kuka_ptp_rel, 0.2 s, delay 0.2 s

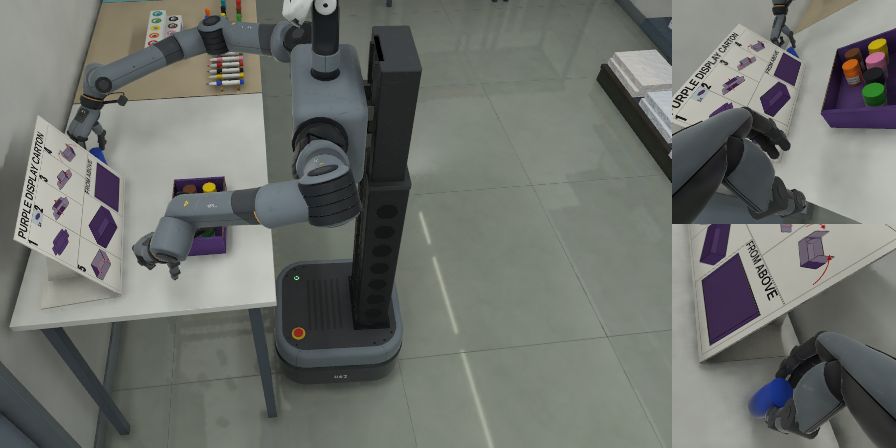R joints 69 47 -69 64 103 -49 -31, 723 -181 862, 0 0 -100, 60 80 0, 33, tips 16 21 124, 26 70 125, 6 71 124, -13 40 66. L joints 24 125 -37 134 132 -26 -32, 437 323 951, 1 -1 -100, -73 69 -1, 52, tips 16 -12 124, 27 -81 125, 6 -81 124, -13 -40 66. Torso joints 617. Base. Camera 119 1104 1989, -6 -65 -76, -100 7 2

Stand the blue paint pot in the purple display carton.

R: PTP_REL {A1 -0.08, A2 -0.08, A3 -0.01, A4 -0.04, A5 -0.06, A6 0.09, A7 -0.02}
R: GRIP(31.1)
R: SET_index({index_x -0.1, index_y 5.2, index_z 0.2})
R: SET_middle({middle_x 0.0, middle_y -2.6, middle_z 0.0})
L: PTP_REL {A1 0.04, A2 0.06, A3 -0.04, A4 0.03, A5 0.07, A6 0.02, A7 -0.05}
L: GRIP(52.0)
